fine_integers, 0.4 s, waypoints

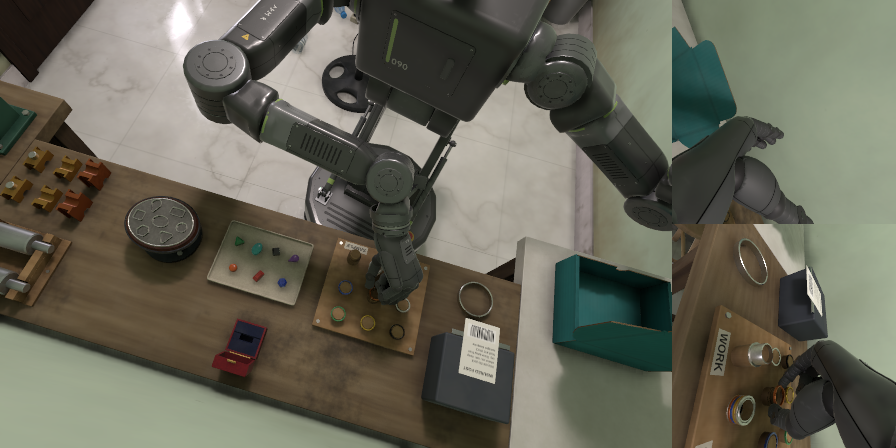R 498 135 38, 48 -14 -86, 32 95 3, 12, tips 15 27 124, 15 65 125, 6 44 69, -10 41 62, -21 40 55. L 359 384 378, 85 -51 10, -51 -77 38, 96, tips 15 12 123, 21 -106 124, 4 -106 125, -13 -107 122, -28 -104 102. Camera 686 82 685, -38 -11 -92, -48 87 9
49787,13511,3833,4366,25801,-819,1241,1498,2702,12364,1525,6474,12531,624,4413,6881,-983,4061,6162,-2101,4042,5535,35860,38449,37801,17498,-1317,17284,9600,1500,1194,12310,2111,-10563,12425,400,-10616,12531,-1257,-10691,12154,-2816,-10435,10223

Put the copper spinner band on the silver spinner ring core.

44742,15888,6741,4349,25797,-817,0,1506,3066,12283,1550,6141,12457,616,4417,6876,-994,4081,6131,-2058,4040,5535,35837,38477,37804,17496,-1323,17288,9600,1500,1194,12310,2112,-10562,12425,400,-10616,12531,-1257,-10691,12154,-2816,-10435,10224
